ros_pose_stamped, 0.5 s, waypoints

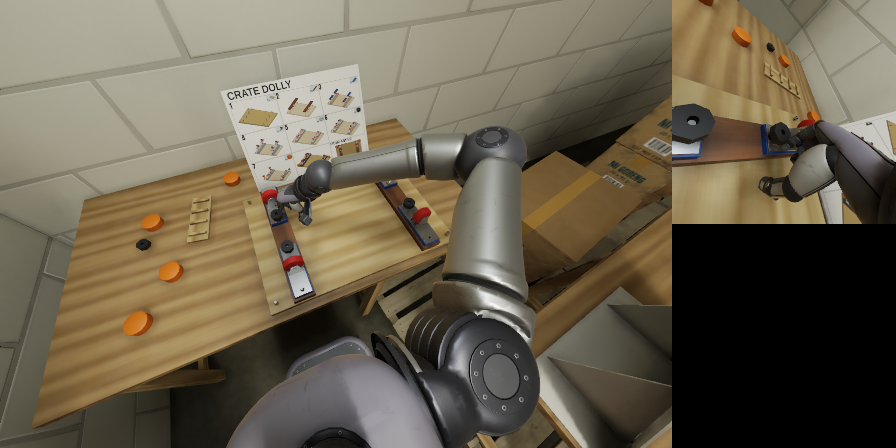R 505 -56 68, 0 0 -100, 71 70 0, 27, tips 12 12 104, 11 68 105, 5 37 62, -9 34 55. Base. Head -23 57. Camera 116 -29 593, 50 -21 -84, -39 -92 0
pose: {position: {x: 0.5047, y: -0.0565, z: 0.0685}, orientation: {x: 0.388, y: 0.922, z: 0.002, w: 0.001}}
gripper: {position: 0.0274}
thumb: {thumb_x: 0.0122, thumb_y: 0.0125, thumb_z: 0.1042}
index: {index_x: 0.0108, index_y: 0.0682, index_z: 0.1053}
middle: {middle_x: 0.0055, middle_y: 0.0366, middle_z: 0.0625}
ring: {ring_x: -0.0085, ring_y: 0.0340, ring_z: 0.0553}
base: {forward: 0.0000, left: 0.0000, turn_left: 0.000}
head: {pan: -0.398, tilt: 0.999}

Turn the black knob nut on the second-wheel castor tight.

pose: {position: {x: 0.4872, y: -0.0207, z: 0.0686}, orientation: {x: 0.385, y: 0.923, z: -0.002, w: 0.000}}
gripper: {position: 0.0247}
thumb: {thumb_x: 0.0123, thumb_y: 0.0124, thumb_z: 0.1042}
index: {index_x: 0.0134, index_y: 0.0645, index_z: 0.1049}
middle: {middle_x: 0.0055, middle_y: 0.0366, middle_z: 0.0626}
ring: {ring_x: -0.0085, ring_y: 0.0340, ring_z: 0.0554}
base: {forward: -0.0003, left: 0.0000, turn_left: 0.000}
